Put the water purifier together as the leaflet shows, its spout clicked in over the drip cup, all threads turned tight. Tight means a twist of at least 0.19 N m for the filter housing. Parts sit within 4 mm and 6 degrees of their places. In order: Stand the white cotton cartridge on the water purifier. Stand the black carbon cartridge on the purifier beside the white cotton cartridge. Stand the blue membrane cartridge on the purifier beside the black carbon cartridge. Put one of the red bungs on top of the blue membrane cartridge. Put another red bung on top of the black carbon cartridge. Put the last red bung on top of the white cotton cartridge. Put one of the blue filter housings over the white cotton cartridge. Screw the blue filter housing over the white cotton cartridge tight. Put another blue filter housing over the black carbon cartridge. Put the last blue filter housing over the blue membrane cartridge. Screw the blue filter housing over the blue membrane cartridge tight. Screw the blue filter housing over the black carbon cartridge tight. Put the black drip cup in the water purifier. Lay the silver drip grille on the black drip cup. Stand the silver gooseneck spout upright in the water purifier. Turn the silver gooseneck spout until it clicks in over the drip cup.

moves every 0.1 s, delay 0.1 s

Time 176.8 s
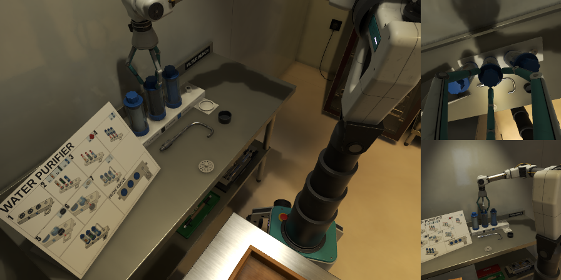C548 R445667472500600500599500516057t500465699i531517700m469518699e529578507

hold
hold
hold
Rt500503500i497499500m502499500
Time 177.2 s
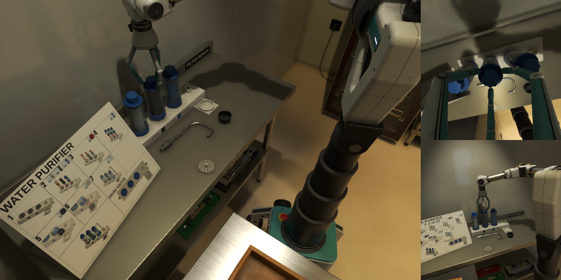C548 R445666472500600500599500516057t500465699i531517700m469518699e529578507

Rt500508500i492496500m507496500
Rt500511500i489494500m510494500
Rt500501500i499499500m501500500
Rt500507499i491495498m509495498
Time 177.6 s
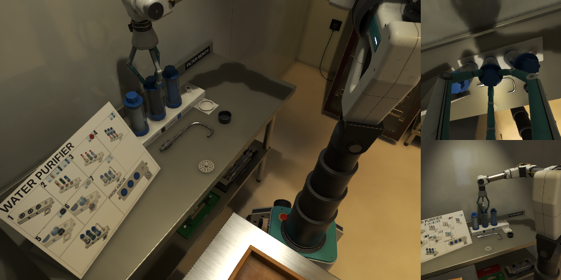C548 R445666472500600500599500516039t500474699i522513700m477513699e529578507

R501499499500503500500t500516495i481489493m518489494
R501499499500518500500t500524493i471483489m528483490
R501498498500535500500t500525492i470482488m528483489e498499498
R501498498501553500500t500521494i475485490m523485491
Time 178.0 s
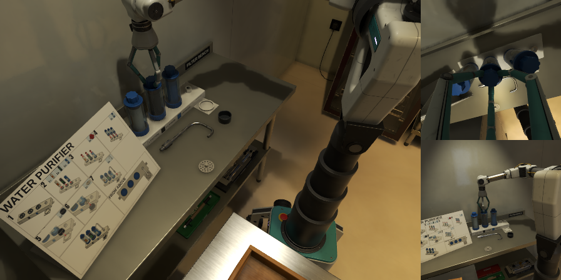C548 R445667472500600500600500505033t500476698i520512699m481512698e529579507

R501498499501564500500t500516496i480488493m518488494e498497497
R501499499500570500500
R501498499500573501500e498496498
R501498499500573501500t500517495m518487493
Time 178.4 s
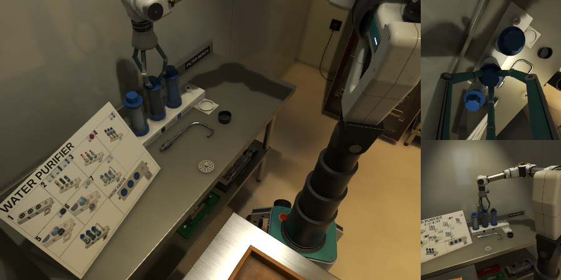C548 R445667472500600500575500434034t500476699i520512699m480512698e529578506

R501499499500573500500e499496498
R501499499500573500500
R501499499500574500500e498497497
R502499499500574500500i481487492
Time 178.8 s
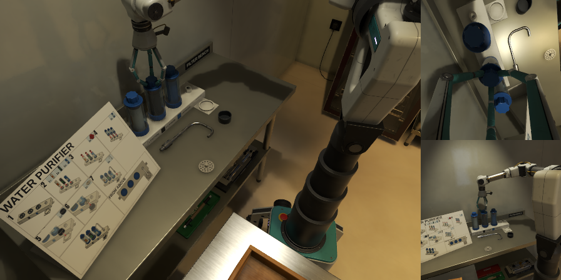C548 R445667472500600500496500400034t500476699i519512699m480512699e529576506

R502498499500573500500e498495497
R502498499500573500500t500517495i479486492m520486492
R502498499500573500500t500520494i476484491m523484491e498495497
R502499499500573500500t500522493i473482489m526482489
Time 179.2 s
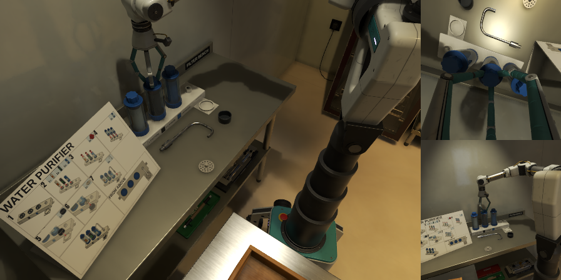C548 R445667472500600500420500440033t500476698i519512699m480513699e529574506

R502499499500573500500t500523492i472481488m528481488e498494496
R502498499500573500500
R502498499500574500500m527480488e498493496
R502498498500574500500
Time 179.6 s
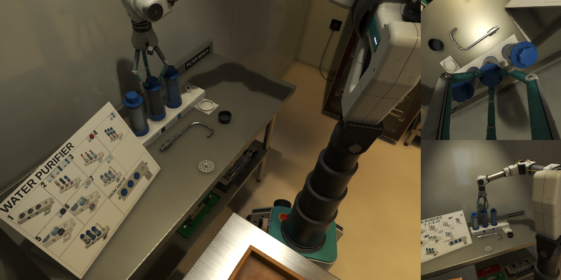C548 R445667472500600500403500524033t500477698i520512699m481513698e528572505

R502498498500573500500e498493495
R502498498500573500500
R502498498500573500500
R502498498500573500500e498493495
